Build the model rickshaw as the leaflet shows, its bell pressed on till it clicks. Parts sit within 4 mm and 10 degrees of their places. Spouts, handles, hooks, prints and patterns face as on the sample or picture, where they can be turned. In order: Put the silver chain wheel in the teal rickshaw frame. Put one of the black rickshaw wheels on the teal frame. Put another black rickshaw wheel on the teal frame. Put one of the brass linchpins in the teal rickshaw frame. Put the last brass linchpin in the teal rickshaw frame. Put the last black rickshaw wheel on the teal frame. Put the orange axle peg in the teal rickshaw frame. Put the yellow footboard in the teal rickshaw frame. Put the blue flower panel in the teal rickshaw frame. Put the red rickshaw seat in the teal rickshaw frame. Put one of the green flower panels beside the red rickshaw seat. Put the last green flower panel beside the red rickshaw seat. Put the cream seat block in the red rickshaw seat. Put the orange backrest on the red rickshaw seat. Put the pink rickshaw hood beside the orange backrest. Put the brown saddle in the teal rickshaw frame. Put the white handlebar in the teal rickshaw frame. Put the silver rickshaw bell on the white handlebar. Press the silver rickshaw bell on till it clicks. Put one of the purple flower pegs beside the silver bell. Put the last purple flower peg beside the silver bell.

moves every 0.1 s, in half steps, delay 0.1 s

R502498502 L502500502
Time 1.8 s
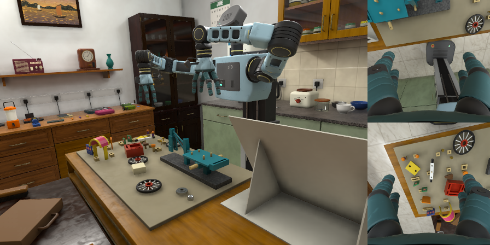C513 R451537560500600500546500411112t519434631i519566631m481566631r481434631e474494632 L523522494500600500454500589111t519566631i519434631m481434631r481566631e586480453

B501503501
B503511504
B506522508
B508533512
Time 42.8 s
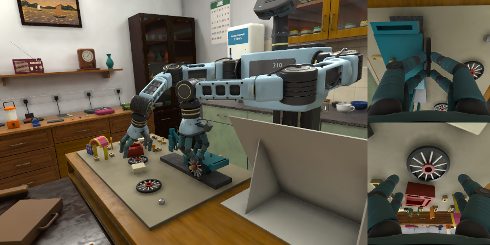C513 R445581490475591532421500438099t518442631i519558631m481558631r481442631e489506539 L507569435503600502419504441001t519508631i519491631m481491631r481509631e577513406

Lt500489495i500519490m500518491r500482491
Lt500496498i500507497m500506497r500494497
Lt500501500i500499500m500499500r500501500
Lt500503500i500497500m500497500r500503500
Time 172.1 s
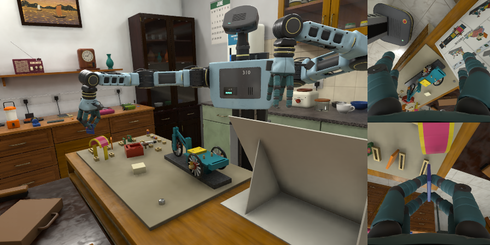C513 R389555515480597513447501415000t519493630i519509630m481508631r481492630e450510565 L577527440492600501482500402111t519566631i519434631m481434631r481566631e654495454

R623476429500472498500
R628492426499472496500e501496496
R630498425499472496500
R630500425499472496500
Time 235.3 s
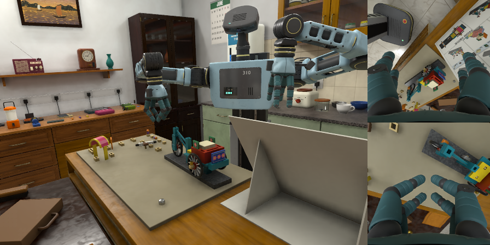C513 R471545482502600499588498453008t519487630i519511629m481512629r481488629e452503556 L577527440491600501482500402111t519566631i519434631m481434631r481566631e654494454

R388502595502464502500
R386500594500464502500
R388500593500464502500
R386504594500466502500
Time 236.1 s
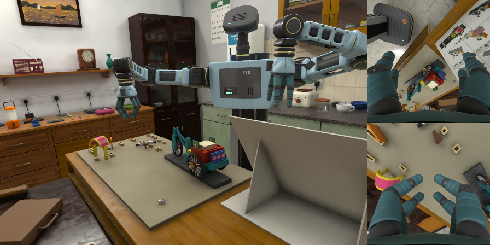C513 R435547511502600499600498491017t519483631i519516631m481516631r481483631e452508584 L577527440492600501482500402111t519566631i519434631m481434631r481566631e654494454

R399560587501466504500
R402570583501466504500
R408572579501466504500
R413572574501468504500
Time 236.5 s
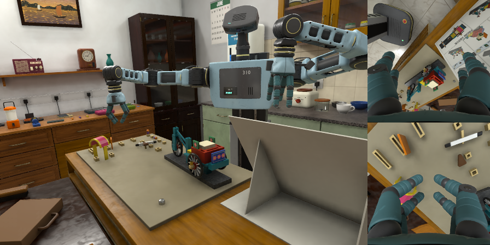C513 R419556525501600499599499510017t519483631i519516631m481516631r481483631e455511592 L577527440492600501482500402111t519566631i519434631m481434631r481566631e654494454

R423568566501470504500
R436564556501474504500
R455560540500480502500
R474554525
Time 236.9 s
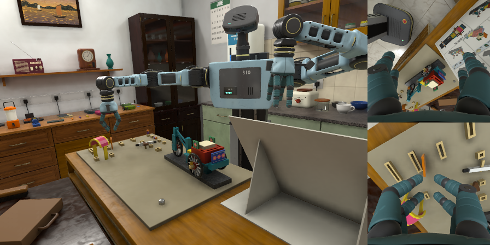C513 R406567535501600499596499527017t519483631i519516631m481516631r481483631e455512594 L577527440492600501482500402111t519566631i519434631m481434631r481566631e654494454

R489536514500494502500
R497518507
hold
hold
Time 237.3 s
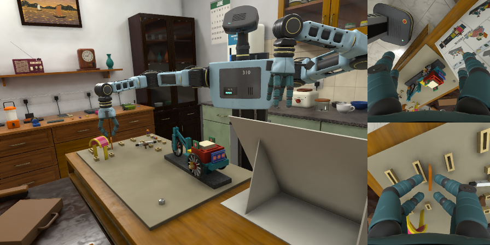C513 R402574538501600500595500532017t519483631i519516631m481516631r481483631e455512593 L577527440492600501482500402111t519566631i519434631m481434631r481566631e654494454

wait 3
R504498499
R506498499
hold
hold
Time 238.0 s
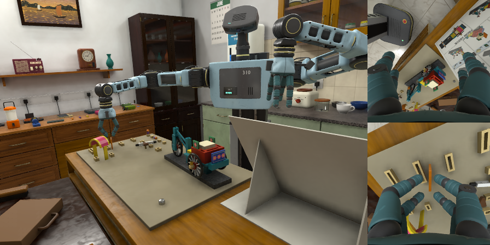C513 R402574538500600500595500532017t519483631i519516631m481517631r481483631e455513594 L577527440492600501482500402111t519566631i519434631m481434631r481566631e654494454

hold
R505512503
R505524505
R505534505502502500500
R505534503
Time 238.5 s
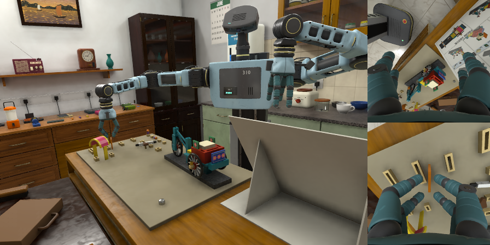C513 R403576538500600500595500532017t519483631i519516631m481516631r481483631e455513594 L577527440492600501482500402111t519566631i519434631m481434631r481566631e654494454

R502528502
R504522501
hold
hold
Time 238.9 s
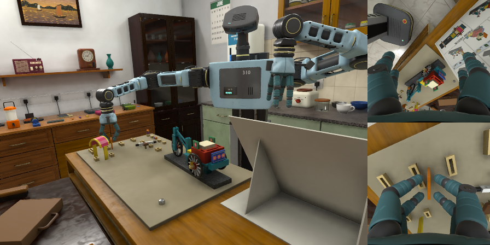C513 R403581539500600501595499531017t519483631i519516631m481516631r481483631e455513593 L577527440492600501482500402111t519566631i519434631m481434631r481566631e654494454

R502500500
Rt500504500i500495500m500495500r500505500
hold
Rt500504500i500495500m500495500r500505500
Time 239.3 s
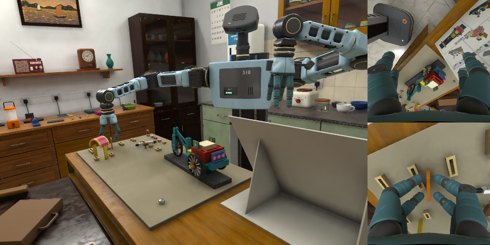C513 R403582539500600501595499531016t519484631i519516631m481516631r481484631e455513593 L577527440492600501482500402111t519566631i519434631m481434631r481566631e654494454

Rt500504500i500495500m500495500r500505500
Rt500504500i500495500m500495500r500505500
Rt500504500i500495500m500495500r500505500
Rt500505500i500494500m500499500r500501500
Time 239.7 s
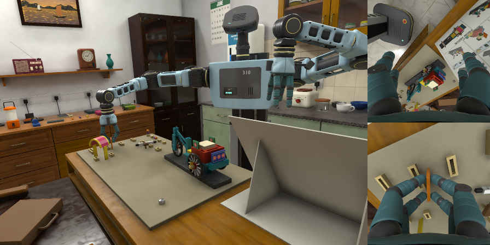C513 R403582539500600500595499531005t519489631i519510631m481510631r481490631e455513593 L577527440492600501482500402111t519566631i519434631m481434631r481566631e654494454

Rt500505498i500491496m500490496r500509496
R502498502t500511494i500482490m500481490r500519490
Rt500516491i500475484m500474484r500526485
Rt500515492m500475485
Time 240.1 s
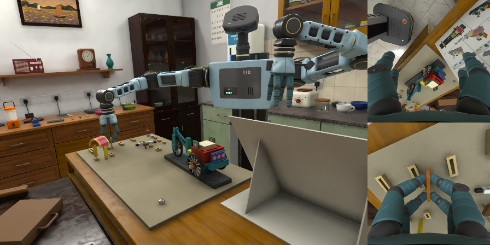C513 R403582539500600500595499531000t519491631i519507631m481508631r481491631e455513593 L577527440492600501482500402111t519566631i519434631m481434631r481566631e654494454

Rr500524486
Ri500477486m500476486
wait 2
R504478499
R509456496498502502500
R524432485498508502500
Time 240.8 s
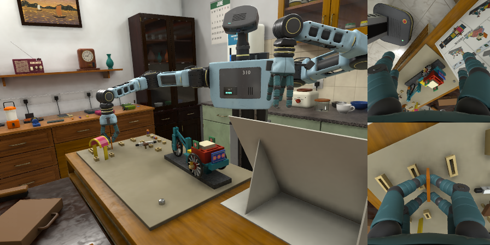C513 R403582539500600500595499531000t519491630i519507631m481508631r481492631e455513593 L577527440492600501482500402111t519566631i519434631m481434631r481566631e654494454

R537416472500516500500
R553404459500524500500
R563396449500528498500
R570392443500528498500
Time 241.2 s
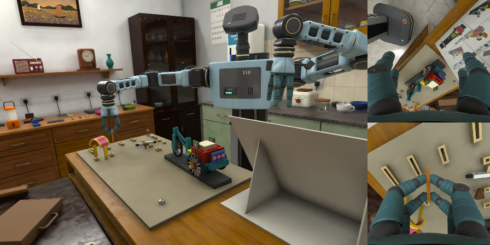C513 R407570535500600500597500524000t519491630i519507631m481508631r481492631e456512595 L577527440492600501482500402111t519566631i519434631m481434631r481566631e654494454

R574390441500530498500
R576390440500530500500
R578392440500530500500
R581396435500530498500
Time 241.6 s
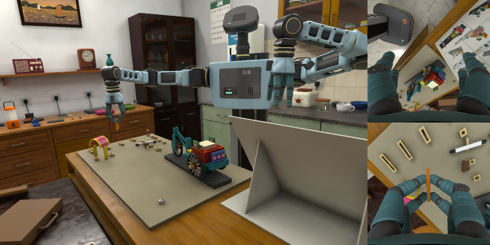C513 R418552526500600500600500508000t519491630i519507631m481508631r481492631e455511592 L577527440492600501482500402111t519566631i519434631m481434631r481566631e654494454

R584402432500530498500
R593418425500530498500
R598434419500530498500e486476429
R605458414500530498500e490474427
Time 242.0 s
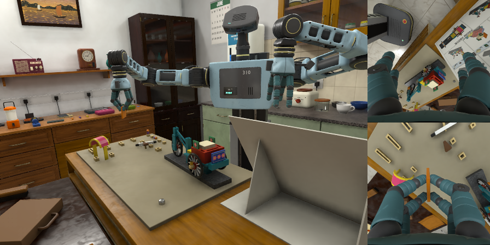C513 R431537515499600499600500491000t519491630i519507631m481508631r481492631e452508584 L577527440492600501482500402111t519566631i519434631m481434631r481566631e654494454

R609474411500530498500
R613488410500530498500
R615494410500530498500
R614500408498530498500
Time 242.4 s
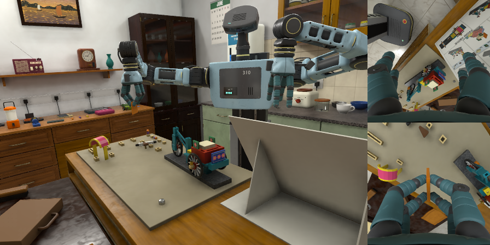C513 R448531500500600499597500475000t519491630i519507631m481508631r481492631e451504572 L577527440492600501482500402111t519566631i519434631m481434631r481566631e654494454

R614500408498530498500
R612500408498530498500e517480399
R612500408498530498500e524480395
R612502408498530498500e532478394
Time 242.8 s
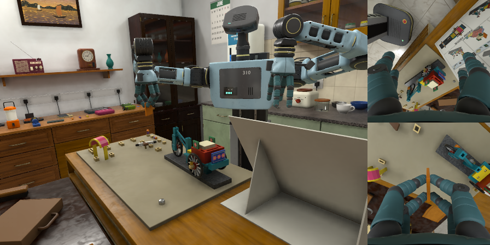C513 R466531485500600499591500459000t519491630i519507631m481508631r481492631e452502557 L577527440492600501482500402111t519566631i519434631m481434631r481566631e654494454

R614502406498532498500e541482390
R614506408498532498500e550484390
R612512408498530498500e557486395
R610522409498530498500
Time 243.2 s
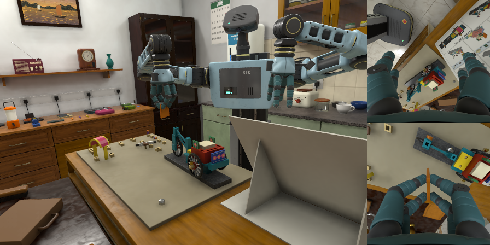C513 R483531470500600499583500444000t519491630i519507631m481508631r481492631e458498539 L577527440492600501482500402111t519566631i519434631m481434631r481566631e654494454

R608530409498530498500
R609540411498530498500
R605546414498530498500
R602550417498530498500
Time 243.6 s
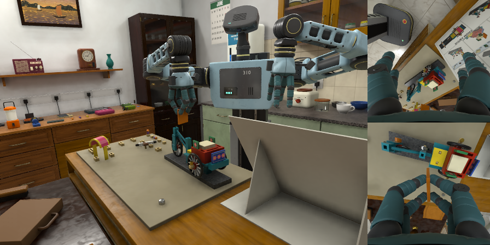C513 R501535456500600499572500431000t519491630i519507631m481508631r481492631e468497523 L578527440492600501482500402111t519566631i519434631m481434631r481566631e654494454

R597550422496528499500e588512428
R584550430496524499500
R570548443496522499500
R549548460498516498500
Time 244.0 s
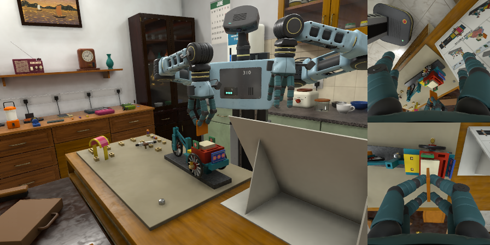C513 R517543442500600499560499420000t519491630i519507631m481508631r481492631e482499511 L578527440492600501482500402111t519566631i519434631m481434631r481566631e654494454

R530546476498510498500
R512534489
hold
hold
